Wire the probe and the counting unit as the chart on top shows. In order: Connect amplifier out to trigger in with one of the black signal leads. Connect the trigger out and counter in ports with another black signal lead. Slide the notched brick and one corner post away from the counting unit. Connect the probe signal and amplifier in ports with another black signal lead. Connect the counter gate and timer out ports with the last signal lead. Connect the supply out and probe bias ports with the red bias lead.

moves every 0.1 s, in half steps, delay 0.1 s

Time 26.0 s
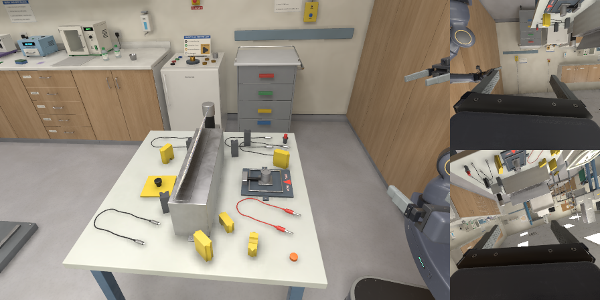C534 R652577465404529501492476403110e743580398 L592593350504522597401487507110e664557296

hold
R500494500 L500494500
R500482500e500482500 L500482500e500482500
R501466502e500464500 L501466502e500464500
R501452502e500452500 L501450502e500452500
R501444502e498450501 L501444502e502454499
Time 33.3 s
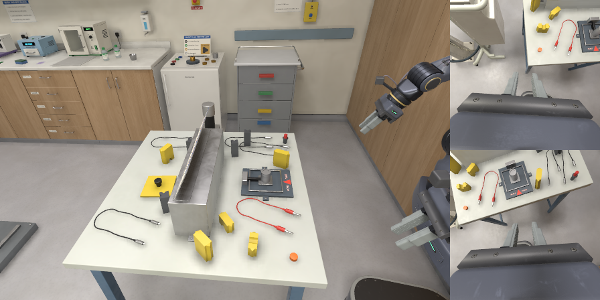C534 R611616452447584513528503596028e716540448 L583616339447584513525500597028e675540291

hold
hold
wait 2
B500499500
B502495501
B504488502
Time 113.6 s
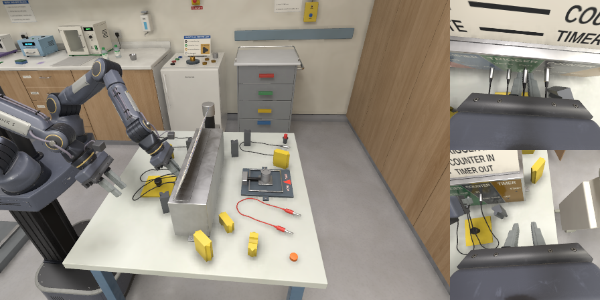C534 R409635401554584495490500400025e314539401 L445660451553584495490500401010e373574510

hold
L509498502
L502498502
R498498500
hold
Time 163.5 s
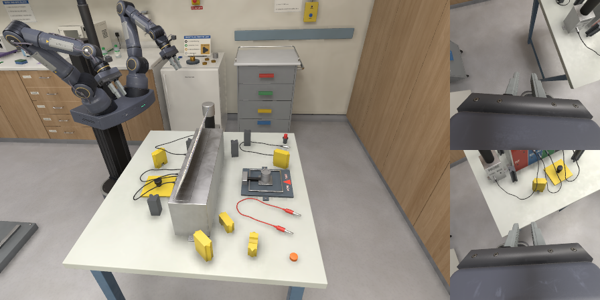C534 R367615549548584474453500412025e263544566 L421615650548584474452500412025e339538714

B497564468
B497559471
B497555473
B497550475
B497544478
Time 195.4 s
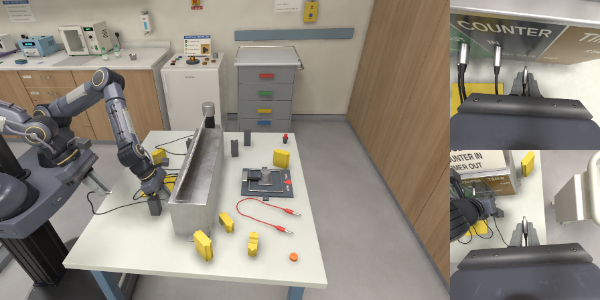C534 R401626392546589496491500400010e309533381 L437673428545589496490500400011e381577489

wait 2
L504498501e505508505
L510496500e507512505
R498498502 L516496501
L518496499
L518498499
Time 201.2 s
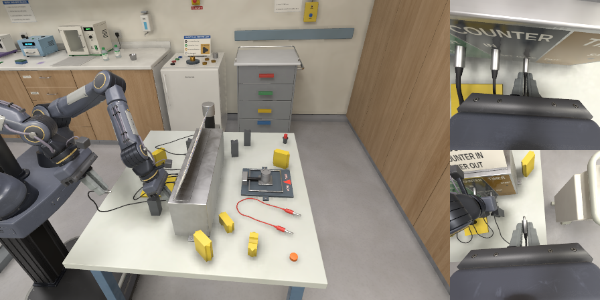C534 R401626392546589496491500400010e309533381 L438674428542591497490501400007e383580489

L507496503
L499496504
L494496503
hold
hold
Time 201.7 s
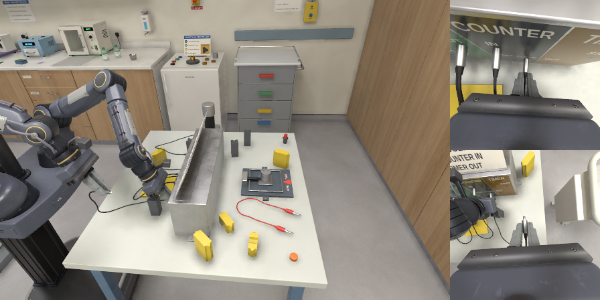C534 R402626392545589496491500400010e309533381 L438674428545589496490500400007e382579490

L494498503500500500518
hold
hold
L494498501
hold
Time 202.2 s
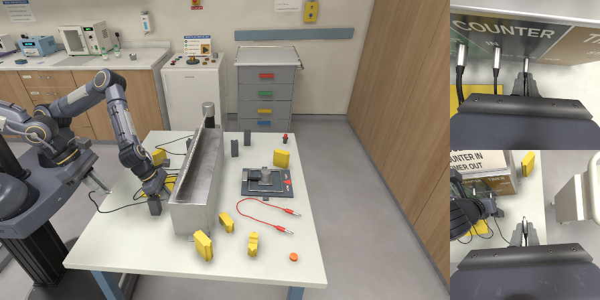C534 R402626392545589496491500400010e309533381 L438674428545589496490500400012e382579490

hold
L498498502
L496494503
L492486501
L486474502
L482464503
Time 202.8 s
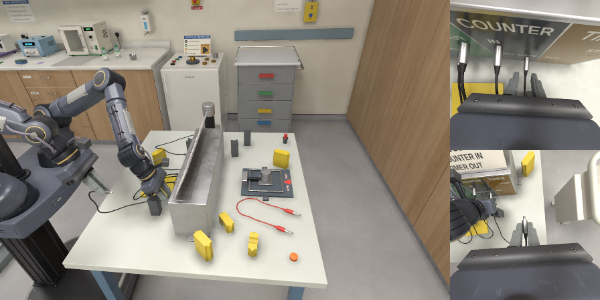C534 R401626392545589496491500400010e309533381 L437673428545589496490500400025e382578490

R498498502 L478450504
R503500504 L476438504
R517506513 L472428511
R537512526 L468424524
R562520542 L466430551e464450557
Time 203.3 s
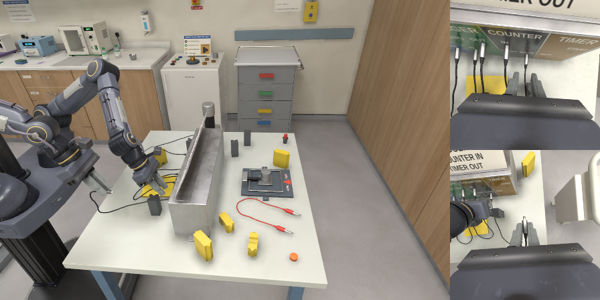C534 R403627393546589496490501400010e311533382 L432660430545589496490500400025e377568494

R579528553 L467444575e460452574
R588534559 L467454589e453454579
R590536559 L466458592e447456577
R579544553 L466460592500500500500
R565556543 L468460591
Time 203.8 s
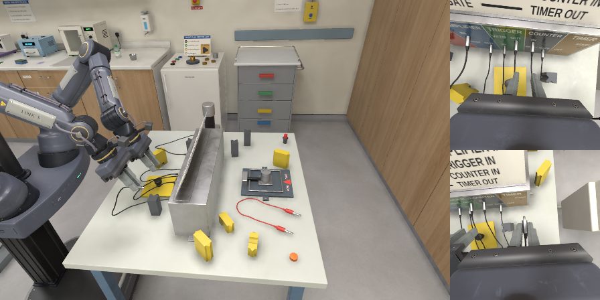C534 R423635405545589496490500400010e333537398 L423645447545589496490500400025e365556511

R537576526 L469462587
R516592509 L470464581
R506598501 L475470565
R506588499 L483480542
R508576497500502500500 L491490520
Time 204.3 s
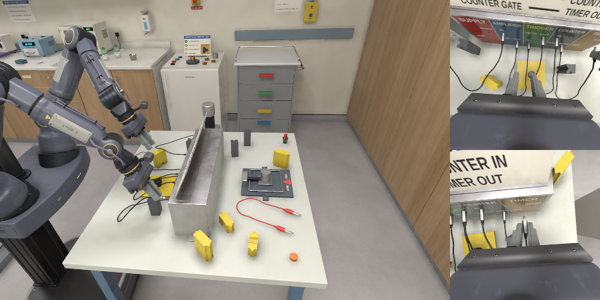C534 R433655411545589496490500400010e350548408 L416636469546589495490500400025e347546526

R510562498
R509544504500500500500 L498500500
R508532511
R506520519
R502512522
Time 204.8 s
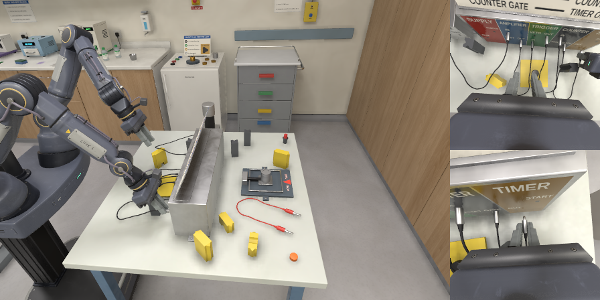C534 R436670412545589495490500401010e360557412 L415635471545589496490500400025e345545527

R502506520
R501502514
hold
hold
hold
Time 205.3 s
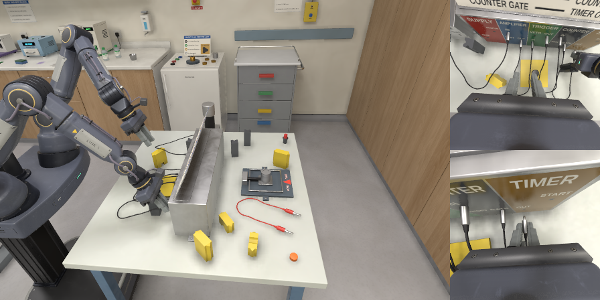C534 R436672416545589495490500401010e361559416 L415635471545589496490500400025e345545527

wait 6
R500498498
hold
hold
R498500498
hold
hold
R502498500
R508498499
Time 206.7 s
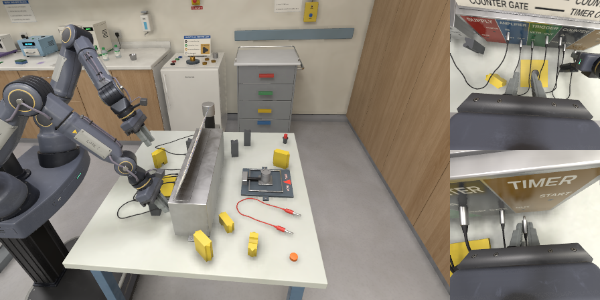C534 R436672416545589495490500401010e361559416 L415635471545589496490500400025e345545527

R514498498
R516498497
R516498497
R514498498
R510498498
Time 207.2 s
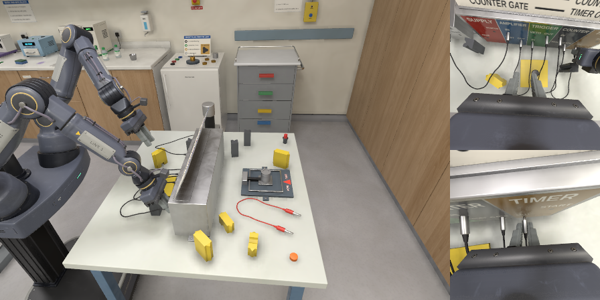C534 R441672416545589495490500401010e363561414 L415635471545589496490500400025e345545527

R508498499
hold
hold
hold
R509498496
R516496497
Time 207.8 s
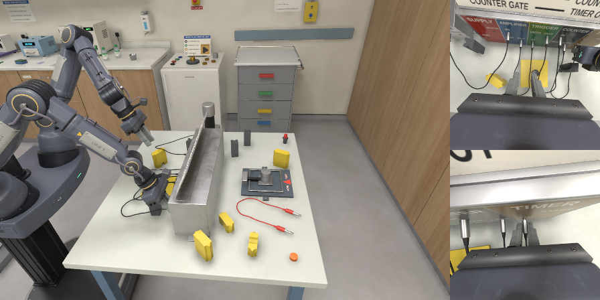C534 R441672416544589496490500400010e363561414 L415635471545589496490500400025e345545527

R516496497
hold
R502498498
R496498499
R494498499
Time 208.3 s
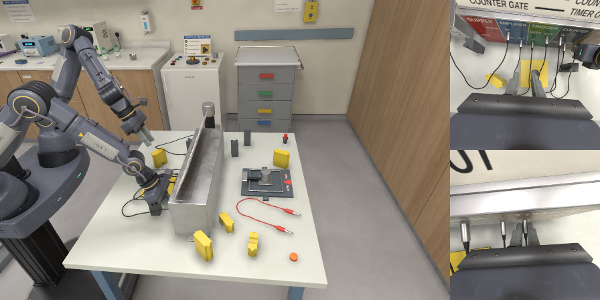C534 R443673416545589496490500400010e364562414 L415635471545589496490500400025e345545527

hold
hold
R500496498
R504496497
R509496496
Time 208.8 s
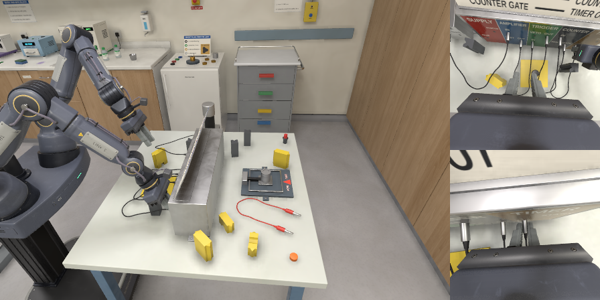C534 R443673416545589496490500400010e364561414 L415635471545589496490500400025e345545527

R516496497
hold
hold
R508496497
R502496498
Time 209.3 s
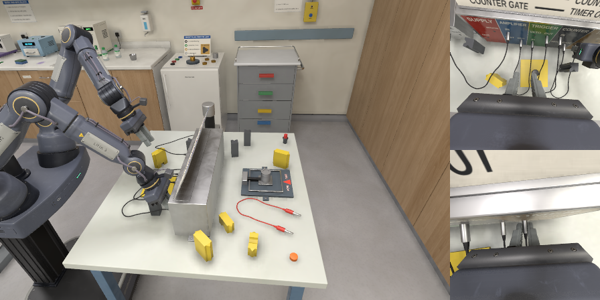C534 R443673416543590495490500401011e364562413 L415635471545589496490500400025e345546527

R496496499
R494496499
R492496499
hold
hold
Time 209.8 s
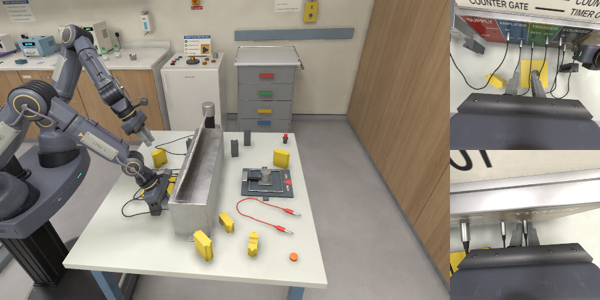C534 R443673416545589496490500400011e364561414 L416635471545589496490500400025e345545527

hold
R494498499500500500514
hold
hold
hold
R496496501 L494498503
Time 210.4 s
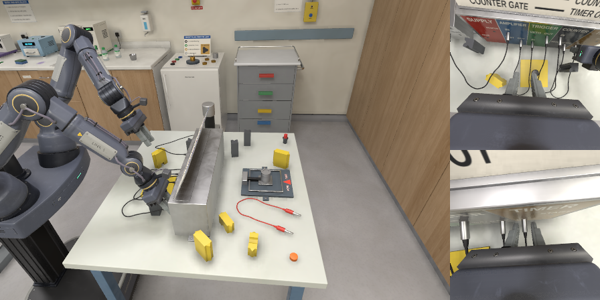C534 R442672415546589496490500400024e363561414 L415635471545589496490500400025e345545527

R494492501 L488492510
R490482500 L474482523500500498500
R484470499 L458468540499498494500
R478454500 L443460555499498494500
R474440503 L436454562501498494500
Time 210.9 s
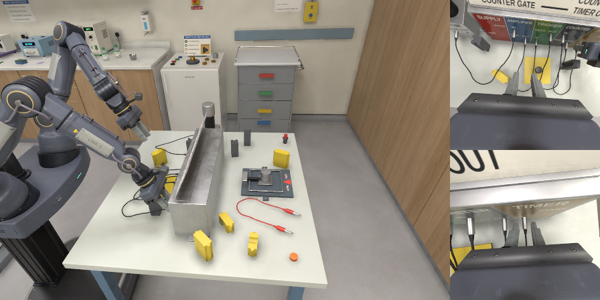C534 R439667416545589496490500400024e359557414 L408630479548588496491500400025e330540530

R472430501 L434454565501498494500
R464424494 L438456562499498494500
R450422485500500498500 L439458558499498494500
R434426471 L443460555499498494500
R422436461499498496500 L448464550501498496500
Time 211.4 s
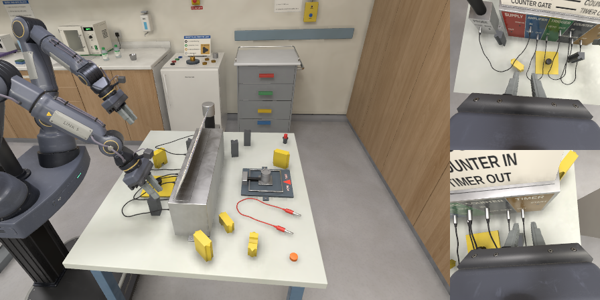C534 R430650414546588496490500400024e348546410 L394620493552585496493500400025e302535526

R419444454499498496500 L460470540499500496500
R419446456499498496500 L474480523500500498500
R419444454499500496500 L486492513
R414442452499500496500
R416444452499498496500
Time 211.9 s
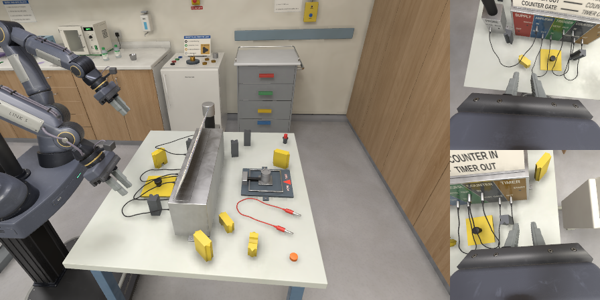C534 R410635403550587496491500400024e324534399 L386615501554584496493500400025e284537521

R421448455499498496500
R426452460
R429456464500500498500
R428454460499500496500e427582308
R429450454
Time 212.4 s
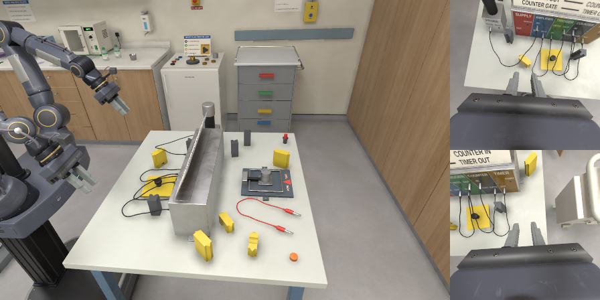C534 R390623393552585498494501400024e298536368 L386615501554584496493500400025e284537521

R440454458497502494500
R457466473497500496500
R477480486
hold
hold
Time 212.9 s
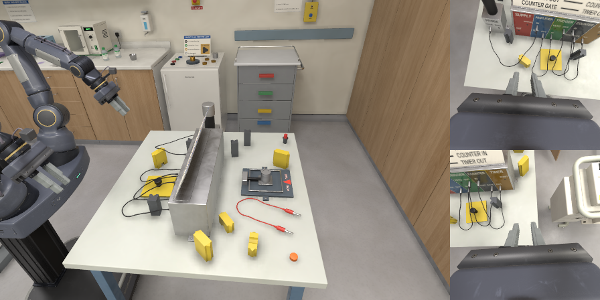C534 R378615386555584497494500400024e285555341 L386615501554584496493500400025e284537521

hold
hold
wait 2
R501500504
hold
hold
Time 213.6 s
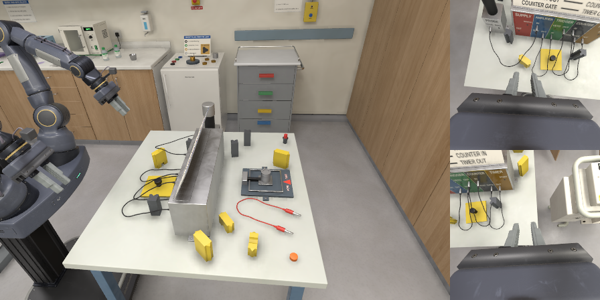C534 R379615386554584497494500400024e285555341 L386615501554584496493500400025e284537521

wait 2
R498498500
hold
R496496499e491500504
R495494497e484496511
R495492497500500498500e479490518
R496490499502502498500e476486523
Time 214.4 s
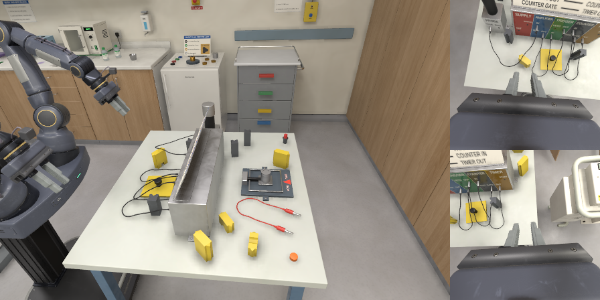C534 R378614385555584497494500400024e283554342 L386615501554584496493500400025e284537521

R493492497500502498500e474484527
R493492497e475484531
R494492499500500498500e475482533
R496492501e476478539
Re481476542
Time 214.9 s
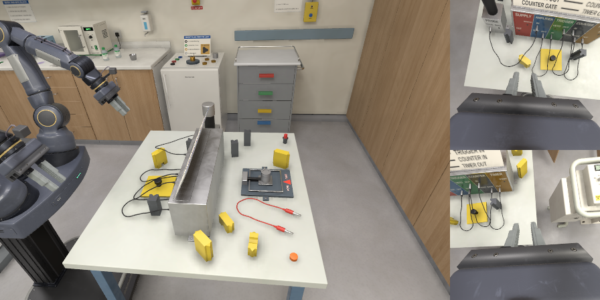C534 R377612385556583496493500400024e277550349 L386615501554584496493500400025e284537521

R498500502498500500500e485478543
R500500502e489478543
R503502504e493480542 L500498500
R503504504500498502500e497480539
R503508504e502482536
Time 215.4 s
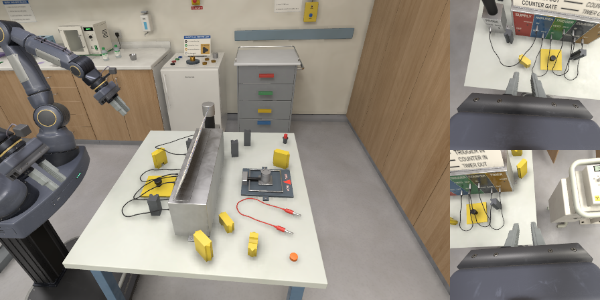C534 R377613385556583496493500400024e274544362 L386615501554584496493500400025e284537521

R505506503e503484530
R505506503e505486526
R502506502500500502500e506488521
R502506502e507492517
R502504502e504494511
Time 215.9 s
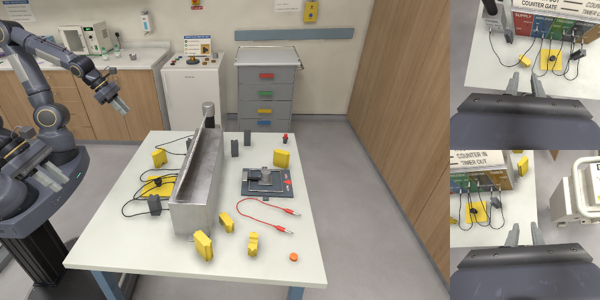C534 R378614386555584496493500400024e275541368 L386615501554584496493500400025e284537521

R500502502e503496508
hold
R500500500
hold
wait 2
B500503500
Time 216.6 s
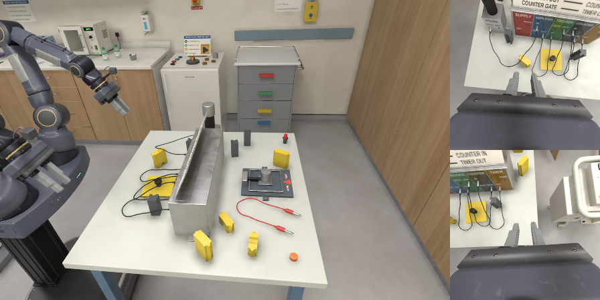C534 R379615386554584496493500400024e276540370 L386615501554584496493500400025e284537521

B500509500
B499518499
B498526499
R499498504500500500500 B498534499
B498541499
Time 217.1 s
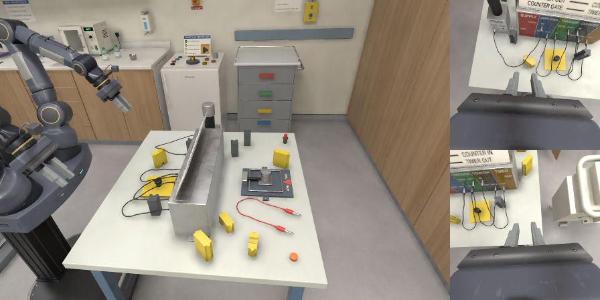C534 R379615394554584496493500400024e275540376 L386615509554584496493500400025e284537527

B498548498
B498554498
B497559498
B497565498
B497567498
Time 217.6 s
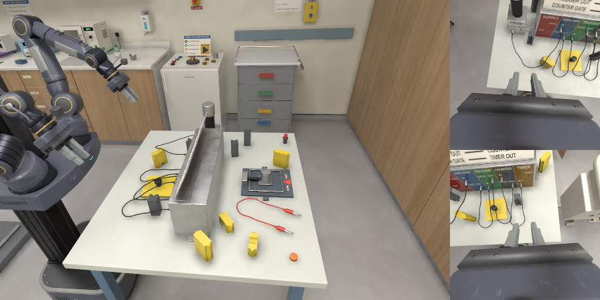C534 R379615420554584496492500400024e275540402 L387615535554584496493500400025e285537553

B497572498
B496574498
B496576497
B496576497
B497574497
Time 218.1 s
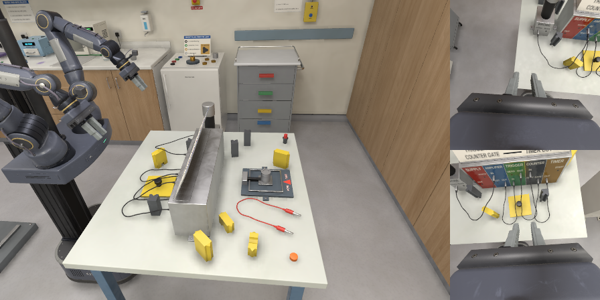C534 R379615457554584495492500400024e275540439 L388615572554584495492500400025e286537590

B497573498
B496573498
B496569498
B497565498
B497559498
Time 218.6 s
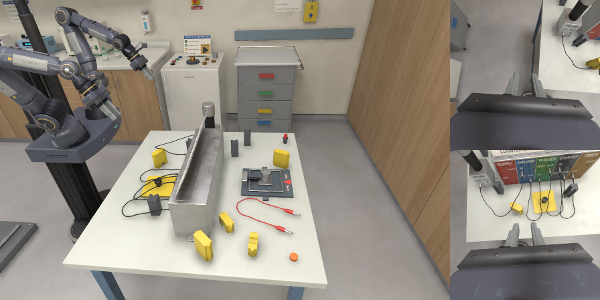C534 R380615493554584495491500400024e276540476 L390615608554584495491500400025e288537627

R500500500 B497552498
B498547498
B498541499
B499534499
B499525499
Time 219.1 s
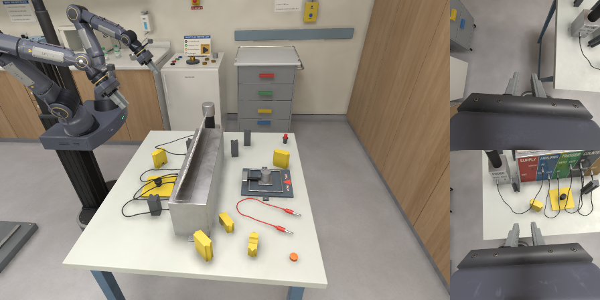C534 R380615518554584495490500400024e276540502 L391615632554584494490500400025e289537653

B499516499
B499508500
B500504498
B500504493
B500508486
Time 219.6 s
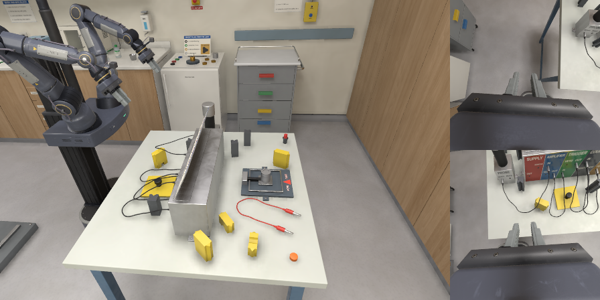C534 R380615523554584494490500401024e276540510 L392615638554584494490500401025e290537661

B500512478
B501516471
B501520465
B501524459
B501528451
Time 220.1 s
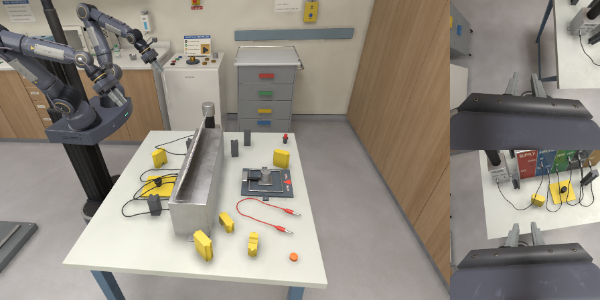C534 R375615523554584489480500402024e271540518 L397615635553584489480500402025e297537668

B501530445
B502533441
B502536436
B503539431
B503542426
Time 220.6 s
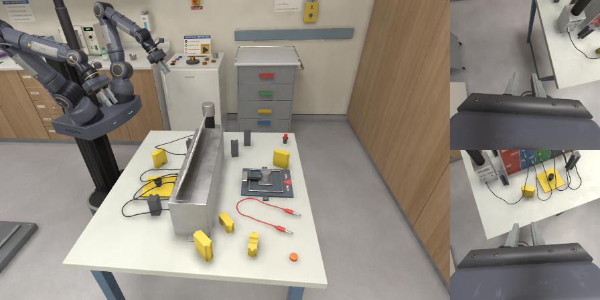C534 R362615524550584479460500408024e260540540 L407615629550584478461500408025e315537681

B503544423
B503546419
B504548414
B504549413
B504549412
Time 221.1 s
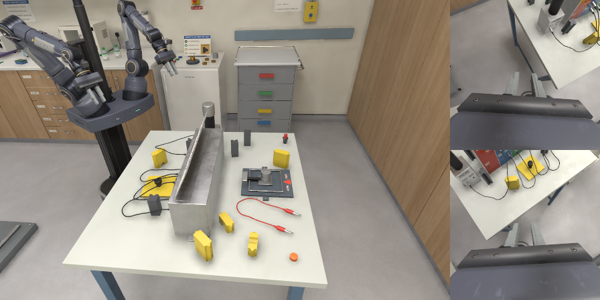C534 R344615530541584464434500425024e253540580 L420615616541584464434500425025e352537695

B504550411
B504550412
B504551410
B504550412
B504549412
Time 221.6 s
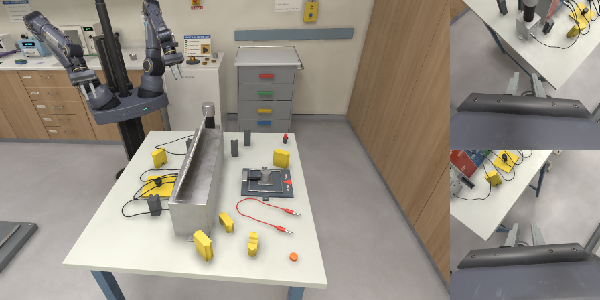C534 R331615541529584454415500447024e256540611 L428615602529584454415500447025e381537696

B504549413
B504547415
B503546418
B503543423
B503542427
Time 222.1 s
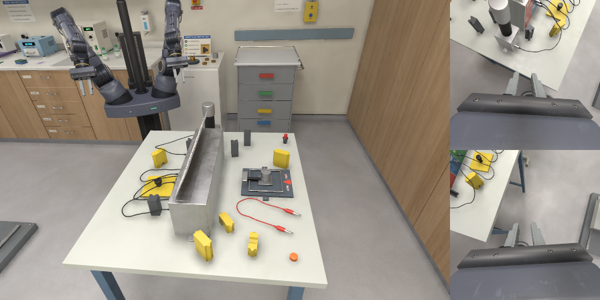C534 R319615557512584447403500478024e274540651 L431615582512584447403500478025e421537686

B503539431
B502538434
B501533441
B501531445
B502528450
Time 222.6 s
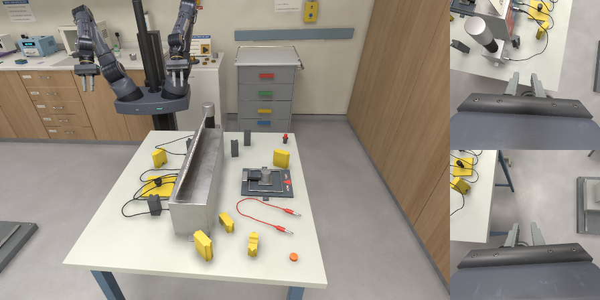C534 R315615568501584445400500498024e288540668 L430615570501584446400500498025e440537675

B501524458
B501520464
B500516472
B500512478
B500508485
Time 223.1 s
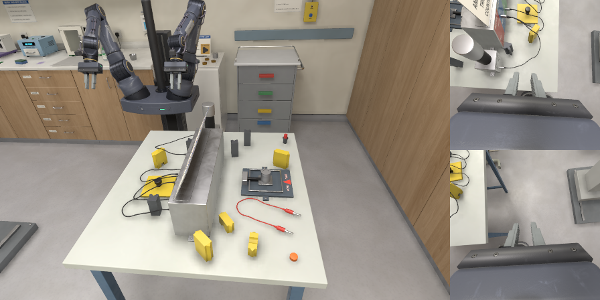C534 R314615576493584446401500512024e303540680 L428615562493584446401500512025e454537663

B500504492
B500503498
B500506500
B500512500
B500518500
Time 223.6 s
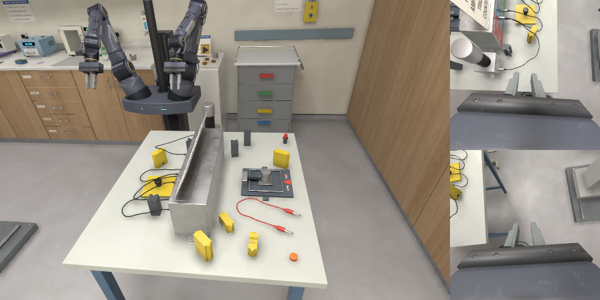C534 R315615577493584446401500514024e307540681 L429614561493584446401500514025e457537662

B500524501
B500530500
B500535500
B500540500
B500546500
